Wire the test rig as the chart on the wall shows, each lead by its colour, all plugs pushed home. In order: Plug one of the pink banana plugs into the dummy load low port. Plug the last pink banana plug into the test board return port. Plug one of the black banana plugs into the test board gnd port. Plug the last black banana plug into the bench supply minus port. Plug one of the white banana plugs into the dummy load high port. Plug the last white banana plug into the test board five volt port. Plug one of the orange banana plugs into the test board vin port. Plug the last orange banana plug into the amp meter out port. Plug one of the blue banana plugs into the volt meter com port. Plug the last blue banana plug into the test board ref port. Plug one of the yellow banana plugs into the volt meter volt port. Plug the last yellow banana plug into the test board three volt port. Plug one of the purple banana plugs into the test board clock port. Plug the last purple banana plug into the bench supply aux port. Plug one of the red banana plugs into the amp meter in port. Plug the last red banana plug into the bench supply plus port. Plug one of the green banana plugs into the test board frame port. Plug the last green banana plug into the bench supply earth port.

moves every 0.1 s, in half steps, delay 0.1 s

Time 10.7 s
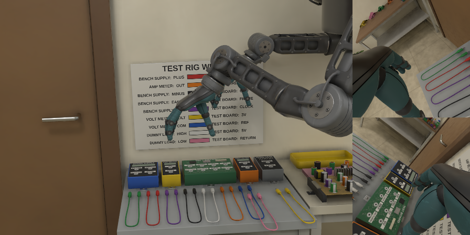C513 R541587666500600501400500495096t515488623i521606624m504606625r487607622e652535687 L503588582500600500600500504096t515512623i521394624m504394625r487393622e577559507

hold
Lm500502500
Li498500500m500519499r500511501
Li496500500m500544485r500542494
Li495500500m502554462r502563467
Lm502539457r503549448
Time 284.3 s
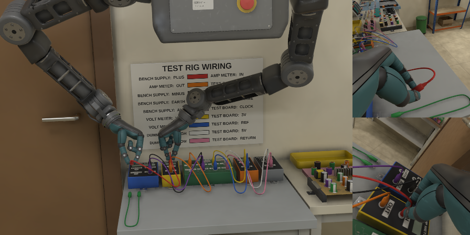C513 R485632662496600495400496496000t514537625i516553626m507545564r490542557e588553635 L457617615502587450400500496000t517464625i517443626m506455562r489457556e385509606

R510532494
R510526494
R512526493
R512526493
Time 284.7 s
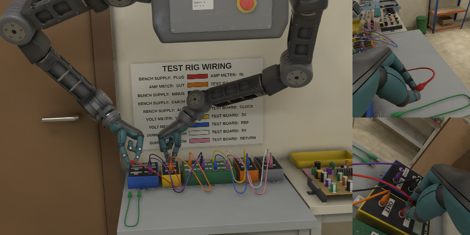C513 R485633662496600496400496496000t514537625i516553626m507545564r490542557e588553635 L457617615502587450400500496000t517464625i517443626m506455562r489457556e385509606

Lt500489497
R510524492t502511497i502489496m500500501r500500501
R507514496t502506498i501494498m500499503r500499503
R503504497t501496499i499505499m500499507r500499505
R500500498t501490499i499512499m500499508r500498507
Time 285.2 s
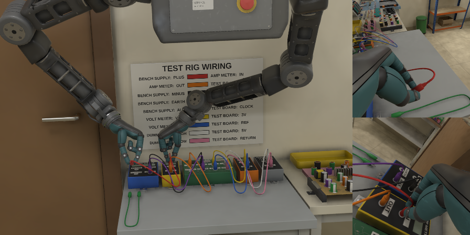C513 R485632662497600495400497496000t514537624i516555626m507544568r490541560e588553635 L457617614502587450400500496000t516464625i517443626m506455562r489457556e385510606

R500494500t501489500i499513499r500499506
R497468503
R497438503502500500500t500497500i499504500m499500501e524484519
R500416485511500499500i499500500
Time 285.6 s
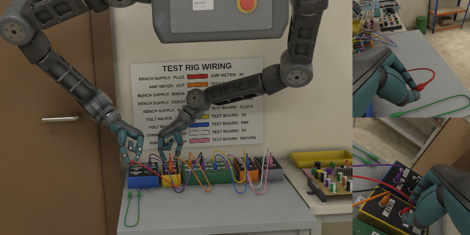C513 R484626662497600496400497496014t515527624i515567625m506543573r490540566e590552637 L457617614502587450400500496000t516464625i517443626m506455562r489457556e385509606

R500414461521500499500i500499500m500500501
R498434427531500500500 L500500498
R498462402537500499500
R498478388539500500500
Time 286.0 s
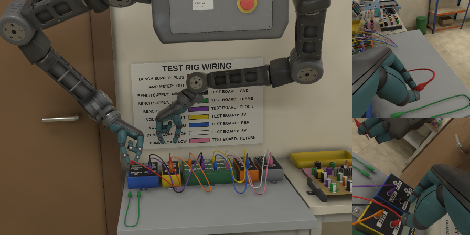C513 R485613653498599513400498495013t515527624i515567625m506543574r490540566e598554632 L457617615502587450400500495000t516464625i517443626m506455562r489457556e385509606

R498482388541500500500 L502500499
R499484390541500500500 L506500501
R499486390541500500500 L510500501
R499486390541500500500 L512500501
